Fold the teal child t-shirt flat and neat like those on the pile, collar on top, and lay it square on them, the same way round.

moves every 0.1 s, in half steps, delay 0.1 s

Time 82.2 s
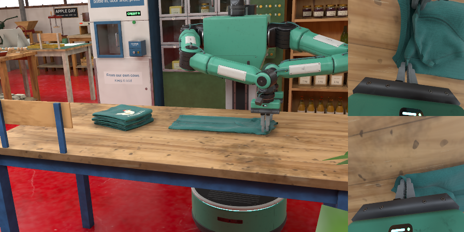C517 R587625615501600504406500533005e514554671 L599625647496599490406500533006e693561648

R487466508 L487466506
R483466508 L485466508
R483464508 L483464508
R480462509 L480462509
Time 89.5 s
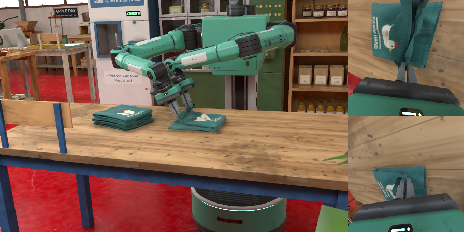C517 R500617645540591489414542530004e430559730 L513617677533592478413539530006e576543652

L497508504
hold
R502498500 L502498502500500500500
hold
hold
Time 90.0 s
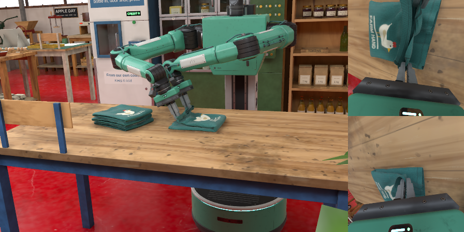C517 R499618645540591489414542530004e430559731 L512618677534591477413539530006e575544653

hold
R504498501 L504498501
L506498501
R504498501
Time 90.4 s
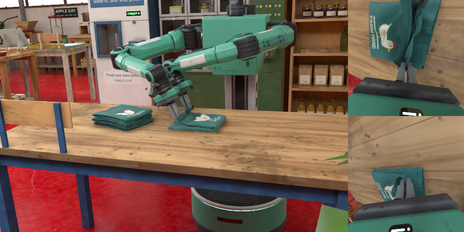C517 R499618645541591489414542530004e430559731 L512618677534591477413539530006e575544653

hold
hold
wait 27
R502498500498500500536 L502498500500500500534
hold
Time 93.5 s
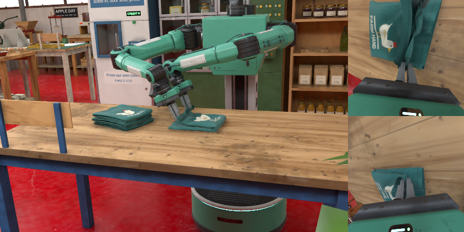C517 R500618645541591489414542530015e430559731 L512618677534591478413539530008e575544652

hold
hold
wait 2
R502496502 L502498502
R495494503502500502500 L495496503501500504500
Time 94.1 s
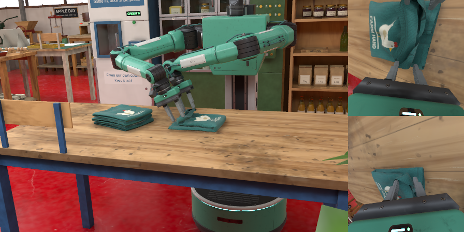C517 R499618645541591489414542530040e430559731 L512618677534591478413539530040e575544653

R489494506503500505500 L489496506501500506500
R483494508503500509500 L483494508503500509500
R478494509504500511500 L480494509502500510500
R476494511504500513500e498484498 L478492509504500513500
